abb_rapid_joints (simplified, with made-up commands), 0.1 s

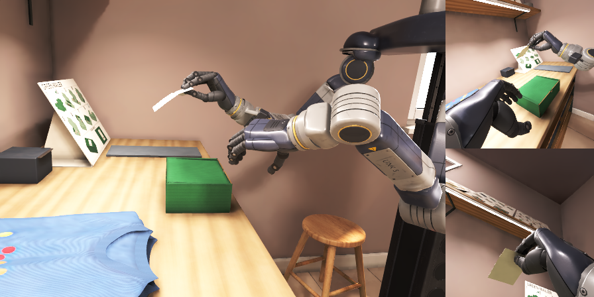R joints 35 41 -76 88 94 40 -58, 653 -83 285, 97 19 -14, 16 -9 98, 0, tips 15 44 123, 21 52 125, 6 54 125, -11 46 119, -28 51 110. L joints 30 34 -13 88 68 -91 -24, 529 162 165, -2 -58 -81, -79 51 -34, 54, tips 15 -12 125, 21 -82 126, 4 -81 126, -13 -81 122, -28 -83 109. Torso joints 555. Base. Camera 735 752 331, -21 -95 -23, -98 20 7
T_ROB_R: MoveAbsJ [35.5,41.4,-76.4,88.3,93.8,40.3,-57.8], v10, fine, tool0;
T_ROB_R: g_MoveTo 0.0;
T_ROB_R: Set_thumb [14.8,43.6,122.8];
T_ROB_R: Set_index [21.3,51.7,125.2];
T_ROB_R: Set_middle [5.6,54.1,124.8];
T_ROB_R: Set_ring [-11.4,46.4,119.2];
T_ROB_R: Set_little [-28.1,50.9,109.6];
T_ROB_L: MoveAbsJ [30.1,34.4,-13.5,87.8,68.1,-90.6,-23.6], v10, fine, tool0;
T_ROB_L: g_MoveTo 54.0;
T_ROB_L: Set_thumb [15.3,-12.3,124.5];
T_ROB_L: Set_index [20.5,-81.6,125.6];
T_ROB_L: Set_middle [4.3,-80.9,125.5];
T_ROB_L: Set_ring [-13.0,-81.4,121.7];
T_ROB_L: Set_little [-27.7,-83.5,109.1];
Set_torso [555.0];
Set_base [0.0,0.0,0.0];

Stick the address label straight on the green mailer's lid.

T_ROB_R: MoveAbsJ [35.5,41.3,-76.3,88.4,93.8,40.1,-57.9], v10, fine, tool0;
T_ROB_R: Set_thumb [18.6,71.0,108.6];
T_ROB_R: Set_index [18.6,26.8,111.3];
T_ROB_R: Set_middle [5.2,42.3,118.7];
T_ROB_R: Set_little [-28.0,50.9,109.6];
T_ROB_L: g_MoveTo 53.6;
T_ROB_L: Set_thumb [15.5,-12.2,124.5];
T_ROB_L: Set_index [20.5,-81.5,125.6];
T_ROB_L: Set_middle [4.3,-81.1,125.5];
T_ROB_L: Set_ring [-12.9,-81.6,121.7];
T_ROB_L: Set_little [-27.7,-83.7,109.0];
Set_base [-0.1,0.0,0.0];
